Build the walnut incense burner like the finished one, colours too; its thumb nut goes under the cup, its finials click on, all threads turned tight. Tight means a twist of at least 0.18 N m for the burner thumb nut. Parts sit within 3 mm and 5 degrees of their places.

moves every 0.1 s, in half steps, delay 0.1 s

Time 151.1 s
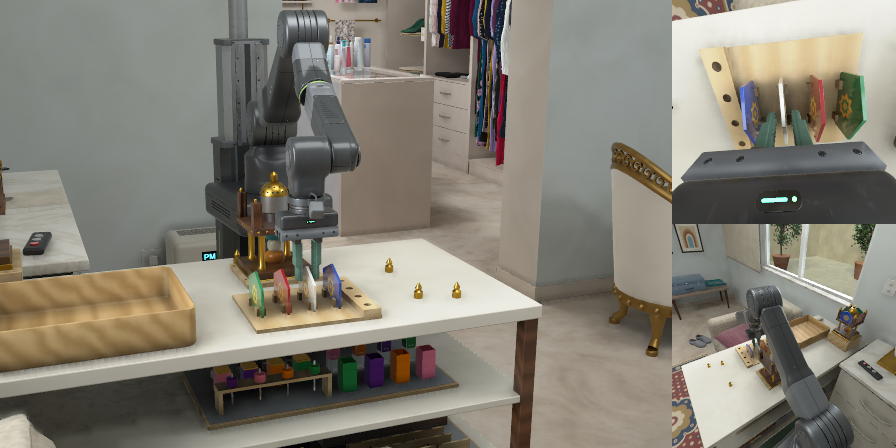C514 R483626636500600500405500468022e480513712

hold
R499498502
R499498502499500502478
hold
hold
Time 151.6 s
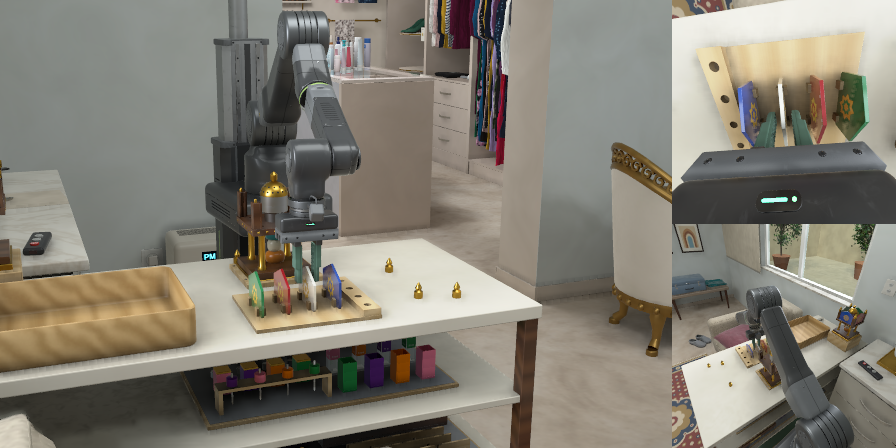C514 R483626636499600500405499468022e480514712

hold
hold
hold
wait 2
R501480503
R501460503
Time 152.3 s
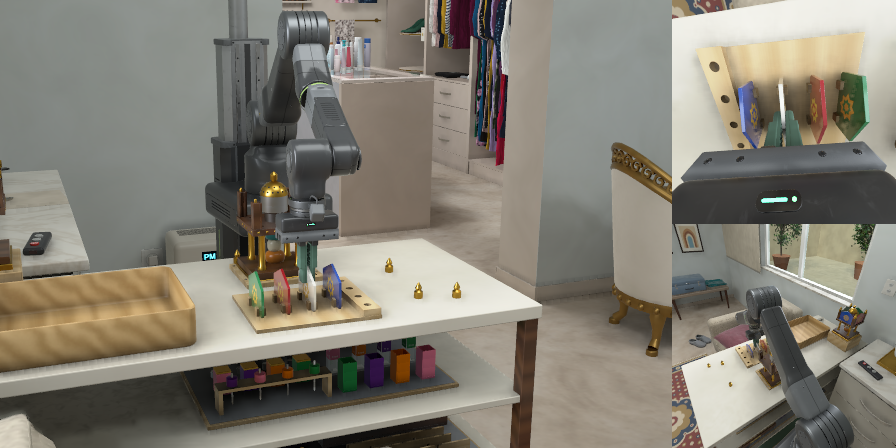C514 R483626636499600500405499468004e480514712

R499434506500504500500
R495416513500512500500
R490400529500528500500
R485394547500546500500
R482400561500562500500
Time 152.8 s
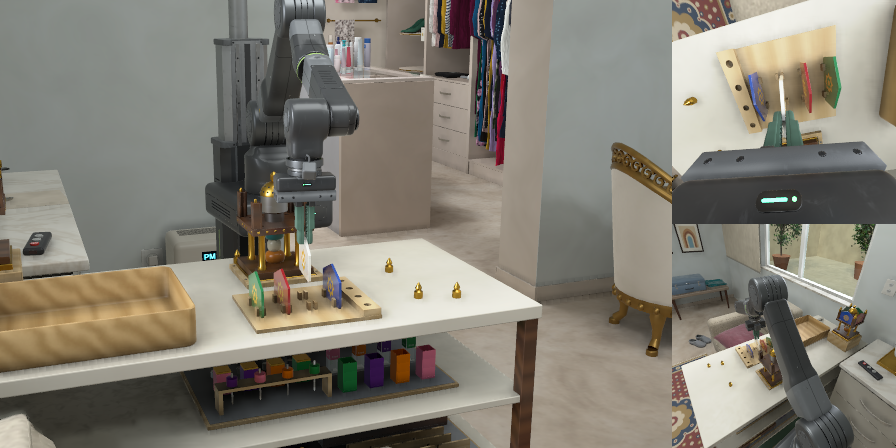C514 R482605640499600500401499483005e478503719

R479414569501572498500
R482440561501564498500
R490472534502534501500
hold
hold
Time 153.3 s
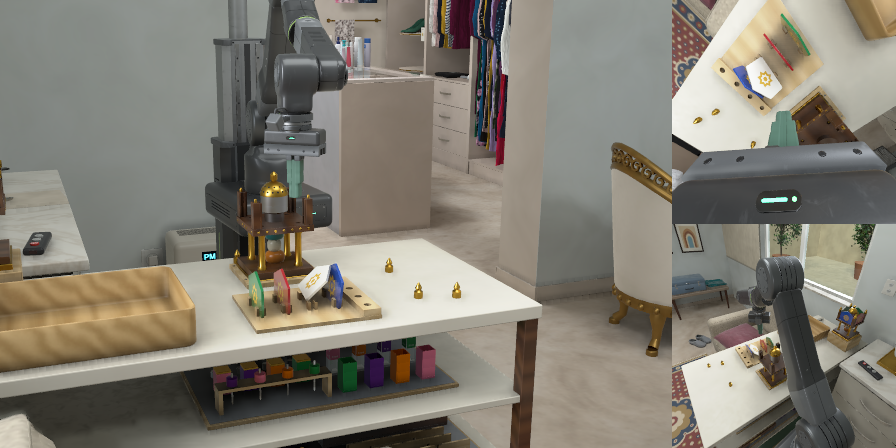C514 R478589653500600500405500530000e473487735

hold
R501498503500498500540
R503506502503484499540
R507516499508466498540
R509524496513446498540
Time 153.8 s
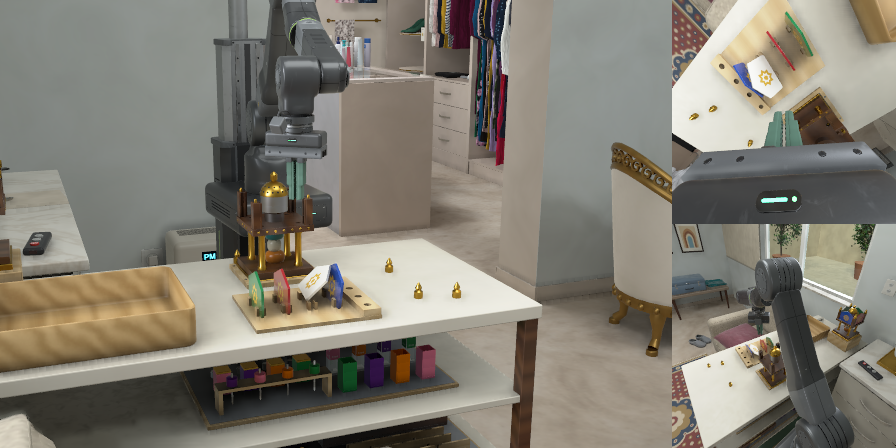C514 R478590653500600502402499522015e474488734

R510530494516430500540
R512534495517424503540
R510534494518424505540
R508532493517424507527
R508534493516424509500
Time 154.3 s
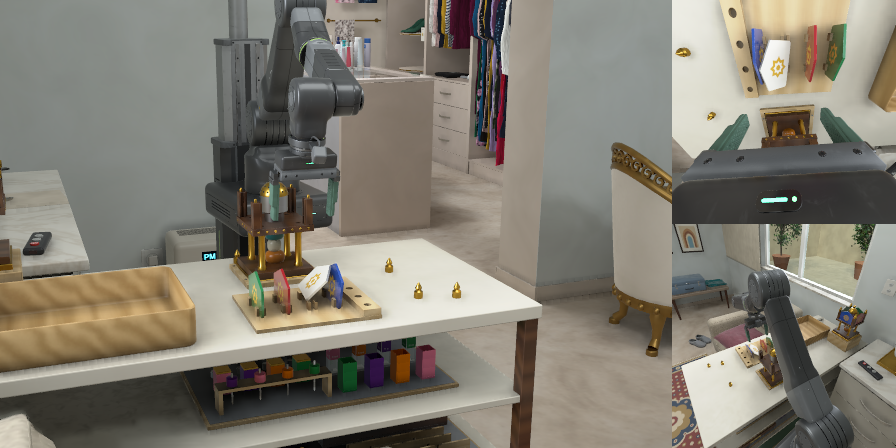C514 R481599651491598516410499457110e478498724

R509534492515426511500
R509534489511426513500
R508536486508424514500
R508536486507424516500
R509538484506424517500
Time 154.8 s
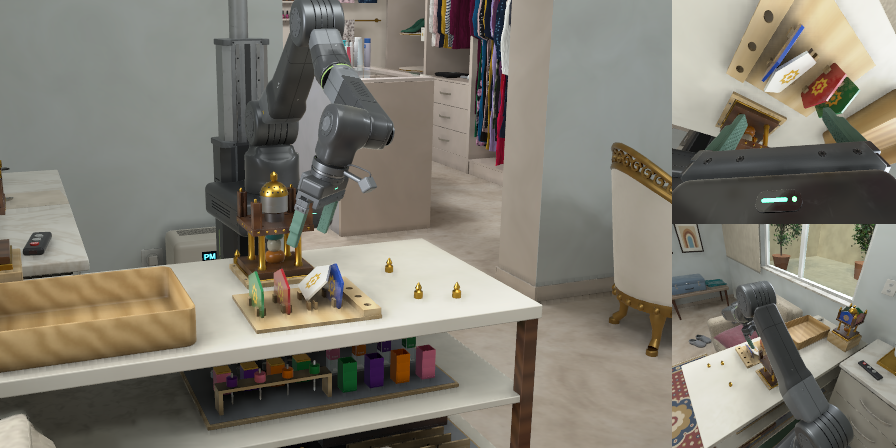C514 R483609647469594513461500408110e487507719

R512538484504428518500
R512534484501440514500
R510528487499454511500
R505520491497474505500
R505512496498488503500
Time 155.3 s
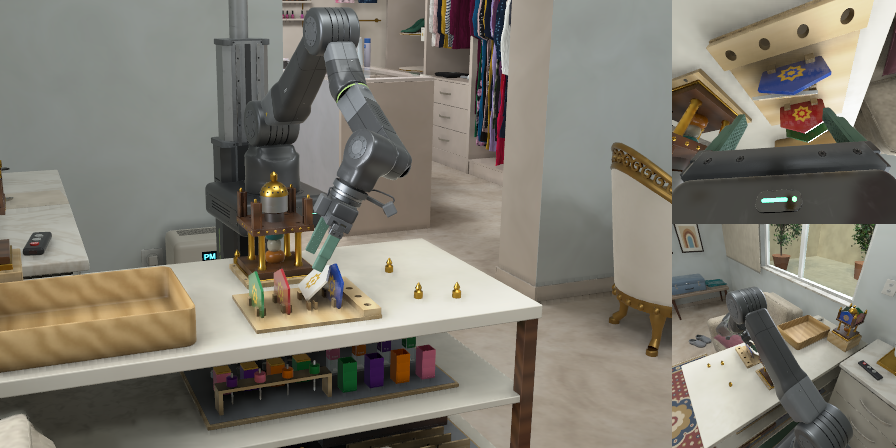C514 R486619643454589493515500401110e495512718

hold
hold
R499498502
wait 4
R497498501
hold
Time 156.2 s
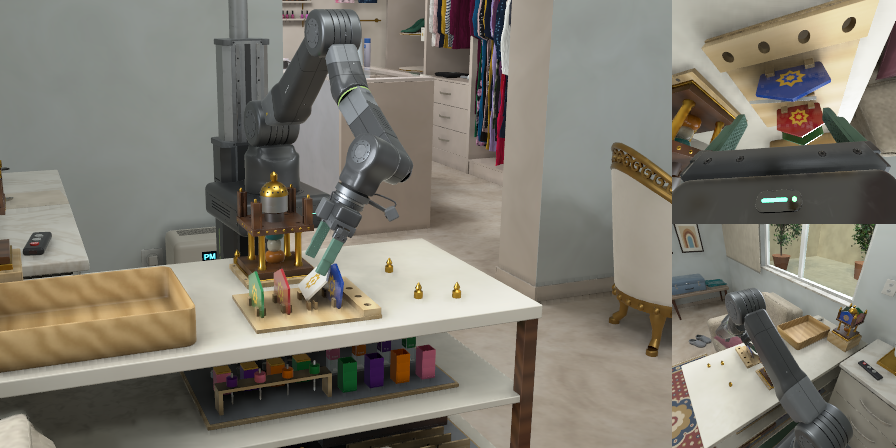C514 R487620642453588491518500402110e496513718

R499498502
hold
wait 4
R499514502
R498530503501498498500
R498538503
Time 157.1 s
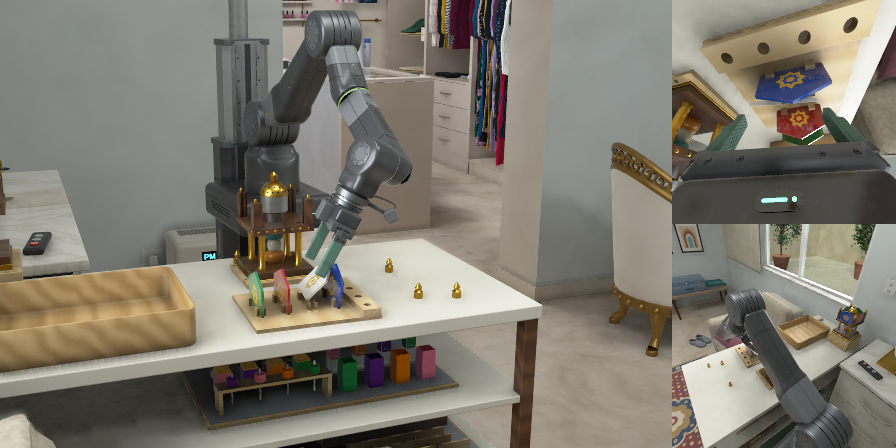C514 R487622642454588491518500402110e496513718

R499536502
R499524502
R500514500
R499504502498500499500
R499500502
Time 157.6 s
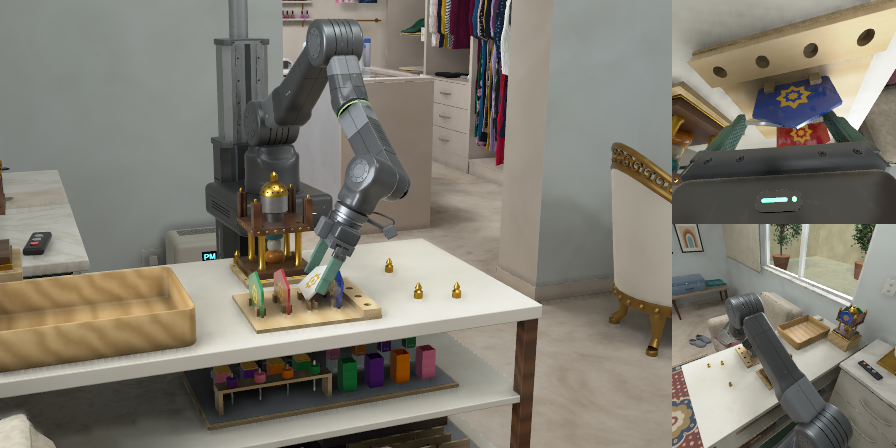C514 R486629642454588491519500402110e497518715

hold
R499498502500500500460
R499498502500500500460
R499498502500500500460
hold
R501498503500500500490
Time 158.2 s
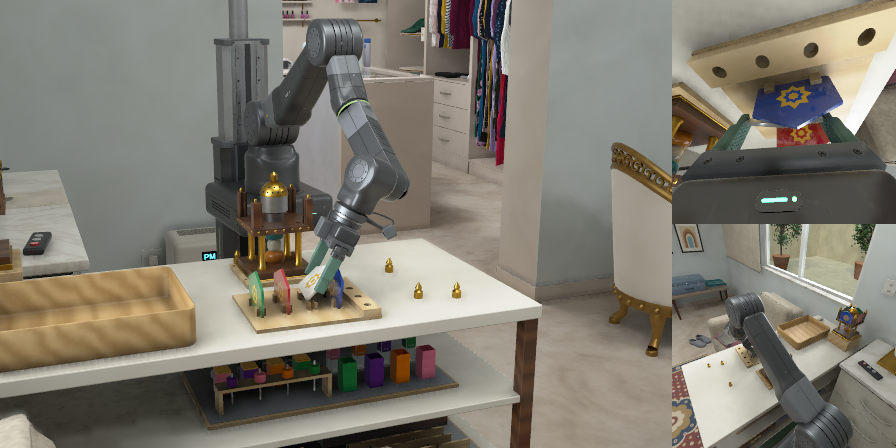C514 R486629642454589491519500402098e497518715

R501498503500500500490
R499498502500500500490
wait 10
R497482501
R494468499500498496500
R492468493506494473500
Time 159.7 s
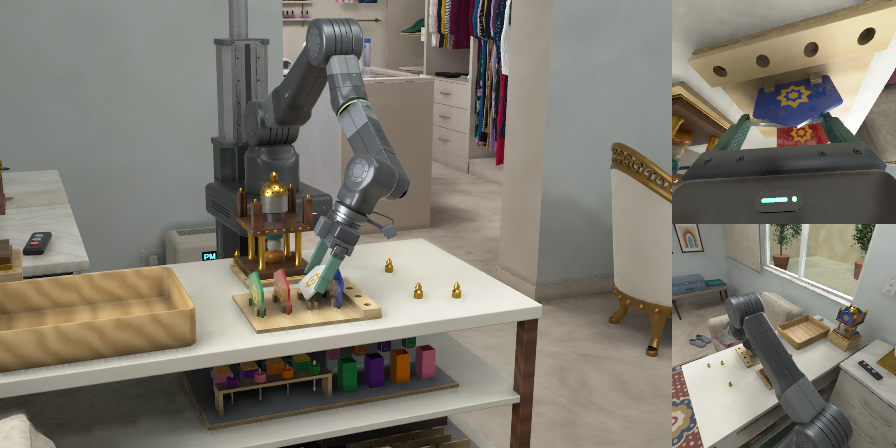C514 R486628642454589491519500402097e496517716

R493476489512490447500
R493482484517488429500
R495490481520486424500
R496496482519486430500
R496500486517488443500
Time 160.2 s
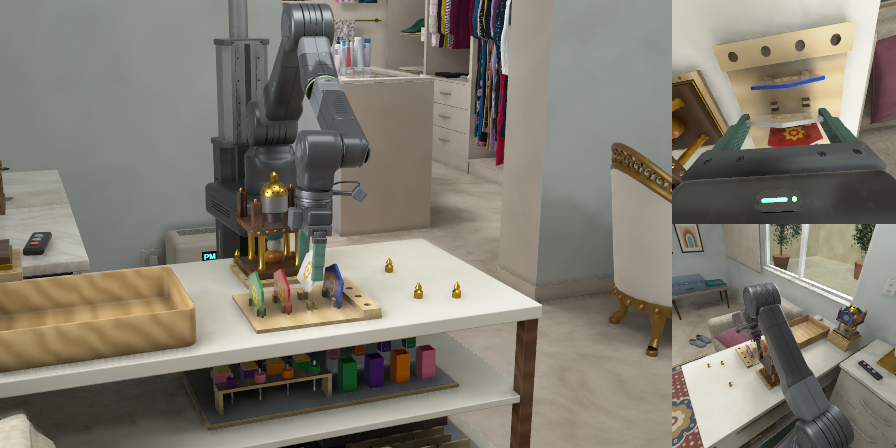C514 R484623639501600501528501404097e480511714

R498504492512492463500
R499506497506496481500
R501504503502500492500
hold
hold
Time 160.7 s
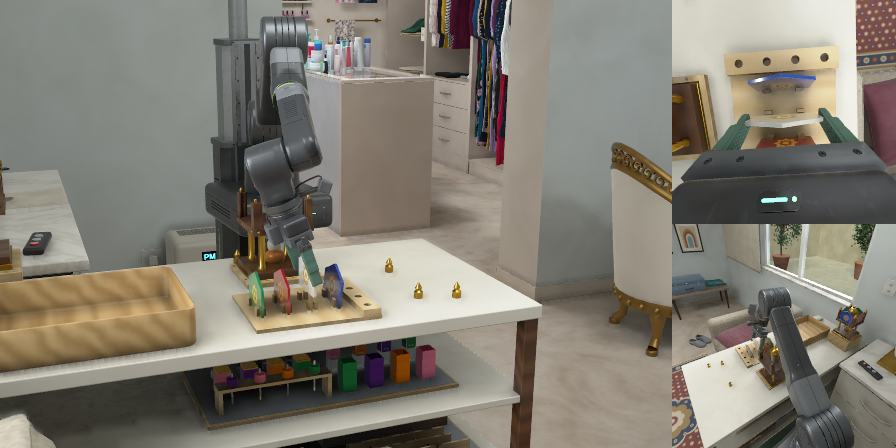C514 R484624636531594511534500406097e470517708

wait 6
R502498501
R503498502
hold
hold
hold
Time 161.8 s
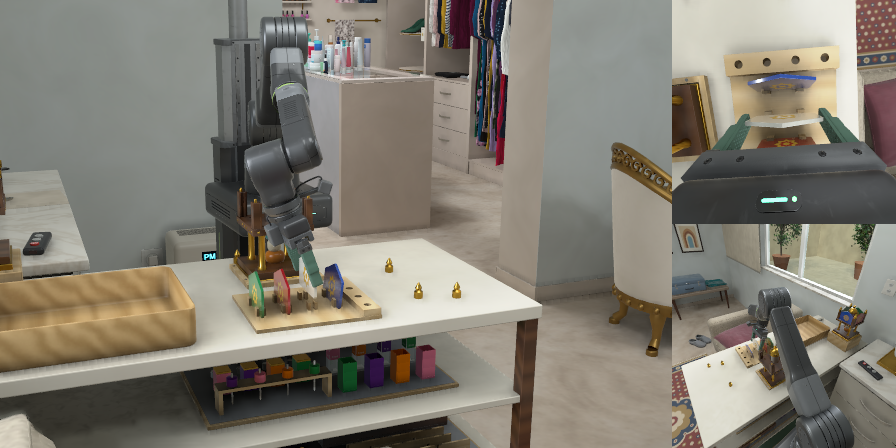C514 R484624636531594511534500406097e470517708

R498502503
R498506503
R498510503
R499512502
R499516502
R502516501
